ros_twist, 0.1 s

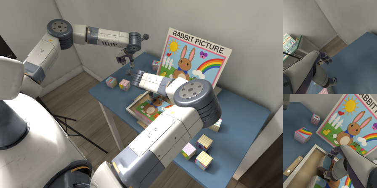R 581 41 901, 0 0 -100, 100 1 0, 45, tips 15 16 124, 24 76 125, 6 76 125, -10 43 55, -22 42 51. L 633 307 942, 0 0 -100, -1 -100 0, 53, tips 15 -13 124, 24 -81 125, 6 -81 125, -10 -40 66, -21 -39 59. Base. Camera 127 -376 1588, 44 52 -73, 69 -72 -10

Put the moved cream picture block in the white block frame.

right_twist: {linear: {x: 0.001, y: 0.000, z: 0.003}, angular: {x: 0.00, y: 0.00, z: 0.00}}
right_gripper: {position: 0.054}
right_thumb: {thumb_x: 0.000, thumb_y: 0.000, thumb_z: 0.000}
right_index: {index_x: 0.000, index_y: 0.000, index_z: 0.000}
right_middle: {middle_x: 0.000, middle_y: 0.010, middle_z: -0.001}
right_ring: {ring_x: 0.001, ring_y: -0.011, ring_z: 0.021}
right_little: {little_x: -0.002, little_y: -0.005, little_z: 0.015}
left_twist: {linear: {x: 0.000, y: 0.000, z: 0.000}, angular: {x: 0.00, y: 0.00, z: 0.00}}
left_gripper: {position: 0.054}
left_thumb: {thumb_x: 0.000, thumb_y: 0.000, thumb_z: 0.000}
left_index: {index_x: 0.000, index_y: 0.000, index_z: 0.000}
left_middle: {middle_x: 0.000, middle_y: 0.000, middle_z: 0.000}
left_ring: {ring_x: 0.000, ring_y: 0.000, ring_z: 0.000}
left_little: {little_x: 0.000, little_y: 0.000, little_z: 0.000}
cmd_vel: {linear: {x: 0.000, y: 0.000}, angular: {z: 0.00}}
